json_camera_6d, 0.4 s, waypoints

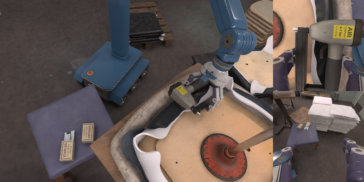R -735 -357 817, 23 96 14, -89 26 -37, 126, tips 0 -75 146, 12 74 147, -12 74 147. L 238 17 664, -22 67 71, -58 -68 46, 106, tips 0 63 146, 12 -60 147, -12 -60 147. Camera 1479, 6 -55 -84
{"right": {"position": [-0.735, -0.357, 0.817], "rotation": [0.390, 0.046, -0.920, -0.893, 0.264, -0.365], "gripper": 0.126, "thumb": [0.000, -0.075, 0.146], "index": [0.012, 0.074, 0.147], "middle": [-0.012, 0.074, 0.147]}, "left": {"position": [0.238, 0.017, 0.664], "rotation": [-0.787, 0.312, -0.532, -0.577, -0.676, 0.458], "gripper": 0.106, "thumb": [0.000, 0.063, 0.146], "index": [0.012, -0.060, 0.147], "middle": [-0.012, -0.060, 0.147]}}

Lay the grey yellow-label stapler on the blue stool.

{"right": {"position": [-0.735, -0.358, 0.817], "rotation": [0.390, 0.043, -0.920, -0.893, 0.264, -0.366], "gripper": 0.126, "thumb": [0.000, -0.075, 0.146], "index": [0.012, 0.074, 0.147], "middle": [-0.012, 0.074, 0.147]}, "left": {"position": [0.185, 0.005, 0.628], "rotation": [-0.785, 0.310, -0.537, -0.576, -0.684, 0.448], "gripper": 0.091, "thumb": [0.000, 0.038, 0.147], "index": [0.012, -0.038, 0.148], "middle": [-0.012, -0.037, 0.147]}}
